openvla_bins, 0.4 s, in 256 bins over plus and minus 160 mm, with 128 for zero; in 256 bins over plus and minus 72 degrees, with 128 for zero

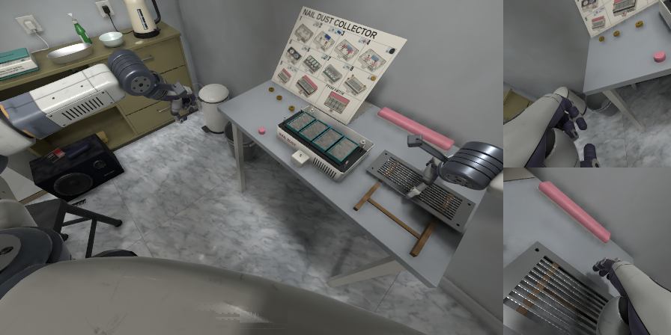R 493 40 571, 2 56 83, 75 -55 36, 96, tips 14 -28 114, 21 122 113, 4 123 115, -13 123 111, -28 118 92. L -207 -165 633, 0 58 81, -37 75 -54, 11, tips 17 -29 106, 18 -66 108, 7 -43 74, -10 -40 66, -21 -40 59. Base. Head 14 54. Camera 522, 0 -58 -81

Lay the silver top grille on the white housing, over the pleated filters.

128 137 142 127 129 129 255 128 128 128 128 128 128 128 128 128 128 128 128 128 128 128 128 128 128 128 128 128 29 128 128 128 128 128 128 128 128 128 128 128 128 128 128 128 128 128 128 128 128
